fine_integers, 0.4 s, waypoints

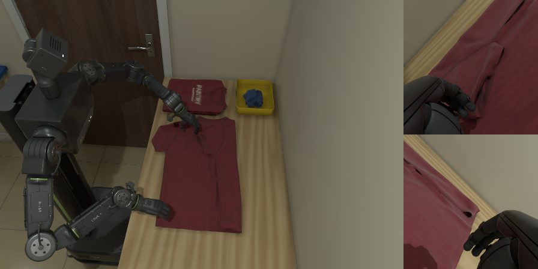R 458 -246 88, 24 1 -97, 97 4 24, 30, tips 13 20 104, 18 61 105, 4 63 105, -10 62 102, -23 64 92. L 522 237 56, -10 1 -99, -99 8 10, 49, tips 13 -9 105, 18 -69 105, 3 -70 106, -11 -69 102, -23 -66 92. Base. Camera 663 -822 1265, -5 65 -76, 100 8 1
45822,-24585,8762,20456,21430,2643,2994,1284,1961,10420,1773,6115,10537,358,6315,10498,-1012,6169,10246,-2277,6350,9174,52217,23698,5551,20813,-22589,-1175,4865,1260,-860,10458,1767,-6943,10532,324,-7027,10552,-1063,-6949,10197,-2296,-6566,9212,0,0,0

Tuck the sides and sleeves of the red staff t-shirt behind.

45459,-24519,8391,20582,21565,2391,3213,1286,1685,10412,1773,6187,10529,313,6143,10499,-1015,6152,10247,-2262,6331,9173,47720,23802,6765,20748,-23370,-317,3847,1259,-1408,10460,1767,-6261,10537,326,-6267,10557,-1063,-6324,10201,-2321,-6393,9194,-8,4,0
